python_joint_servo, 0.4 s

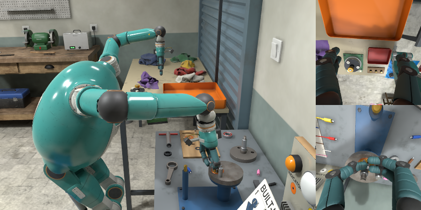R joints 122 94 -101 103 -83 72 111, 524 -395 146, 15 -5 -99, -21 97 -8, 1, tips 0 -11 129, 12 6 130, -12 8 131. L joints 125 122 -87 109 -72 100 -75, 362 499 252, 1 0 -100, 0 -100 0, 126, tips 0 75 145, 12 -74 147, -12 -74 147. Torso joints 397. Base. Camera 344 -1220 726, 0 92 -38, 100 -1 -2
right.servo_j([2.136, 1.636, -1.769, 1.792, -1.440, 1.261, 1.930])
right.gripper.move(0.001)
right.move_thumb(0.000, -0.011, 0.129)
right.move_index(0.012, 0.006, 0.130)
right.move_middle(-0.012, 0.008, 0.131)
left.servo_j([2.182, 2.123, -1.515, 1.896, -1.263, 1.745, -1.310])
left.gripper.move(0.126)
left.move_thumb(0.000, 0.075, 0.145)
left.move_index(0.012, -0.074, 0.147)
left.move_middle(-0.012, -0.074, 0.147)
torso.move(0.397)
base.move(0.000, 0.000, 0.000)

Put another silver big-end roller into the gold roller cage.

right.gripper.move(0.012)
right.move_thumb(0.000, -0.016, 0.130)
right.move_index(0.012, 0.014, 0.130)
right.move_middle(-0.012, 0.015, 0.131)
